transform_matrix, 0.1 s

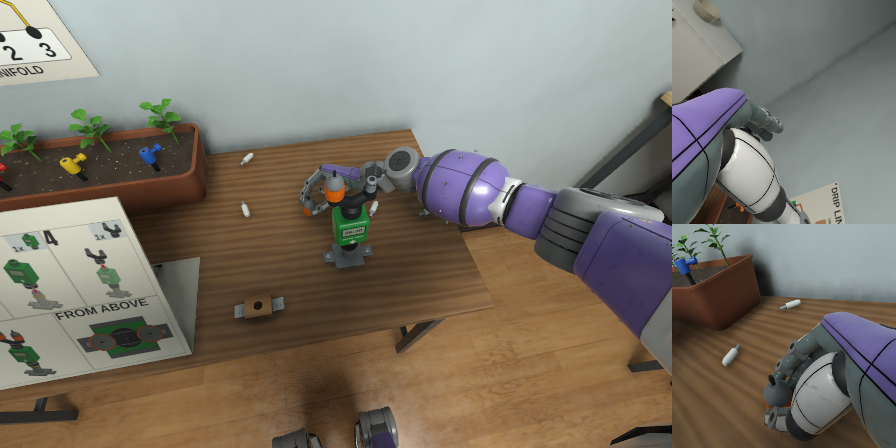R 539 -45 34, -25 72 -64, 95 33 0, 21, tips 15 27 124, 24 62 125, 6 63 125, -10 41 60. L 352 397 668, 95 30 -11, 32 -93 20, 96, tips 15 12 123, 21 -106 124, 4 -106 125, -13 -107 122. Base. Head -13 58. Camera 153 -15 562, 52 -12 -85, -22 -97 0
right matrix: -0.207 0.946 -0.251 0.539 0.608 0.325 0.724 -0.045 0.766 -0.003 -0.642 0.034; gripper: 0.021; thumb: 0.015 0.027 0.124; index: 0.024 0.062 0.125; middle: 0.006 0.063 0.125; ring: -0.010 0.041 0.060
left matrix: 0.043 0.319 0.947 0.352 0.230 -0.925 0.301 0.397 0.972 0.205 -0.113 0.668; gripper: 0.096; thumb: 0.015 0.012 0.123; index: 0.021 -0.106 0.124; middle: 0.004 -0.106 0.125; ring: -0.013 -0.107 0.122
base: 0.000 0.000 0.000
head: -0.226 1.011

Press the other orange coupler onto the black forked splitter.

right matrix: -0.208 0.948 -0.239 0.533 0.611 0.317 0.725 -0.053 0.763 0.005 -0.646 0.073; gripper: 0.006; thumb: 0.018 0.059 0.111; index: 0.021 0.045 0.119; middle: 0.005 0.047 0.118; ring: -0.010 0.042 0.057
left matrix: 0.043 0.319 0.947 0.351 0.230 -0.925 0.302 0.397 0.972 0.205 -0.113 0.668
